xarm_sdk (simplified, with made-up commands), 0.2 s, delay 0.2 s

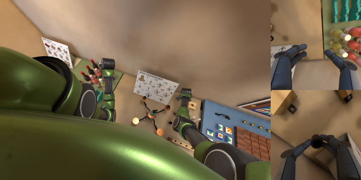R 589 -299 877, -6 4 -100, -79 61 7, 20, tips 0 -19 145, 12 19 146, -12 19 147. L 402 399 1142, -1 -4 -100, 21 98 -4, 48, tips 0 33 145, 12 -32 146, -12 -32 147. Base. Camera 91 23 1827, 39 16 -91, 38 -92 0
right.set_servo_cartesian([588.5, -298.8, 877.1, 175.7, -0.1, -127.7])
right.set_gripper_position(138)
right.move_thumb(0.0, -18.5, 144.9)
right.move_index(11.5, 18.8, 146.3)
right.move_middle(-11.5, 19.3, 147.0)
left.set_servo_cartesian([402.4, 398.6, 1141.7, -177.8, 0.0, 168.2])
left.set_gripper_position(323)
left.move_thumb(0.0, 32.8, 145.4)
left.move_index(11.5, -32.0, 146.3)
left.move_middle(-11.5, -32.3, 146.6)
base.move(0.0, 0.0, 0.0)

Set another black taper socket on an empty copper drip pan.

right.set_servo_cartesian([545.1, -253.1, 971.8, 175.5, 0.2, -113.8])
right.set_gripper_position(37)
right.move_thumb(0.0, 3.0, 135.4)
right.move_index(11.5, 1.3, 139.8)
right.move_middle(-11.5, -0.2, 139.5)
left.set_servo_cartesian([402.1, 398.9, 1141.8, -177.8, 0.0, 168.2])
left.set_gripper_position(325)
left.move_thumb(0.0, 32.5, 145.7)
left.move_index(11.5, -32.0, 147.1)
left.move_middle(-11.5, -32.4, 146.7)
base.move(0.1, 0.0, 0.0)
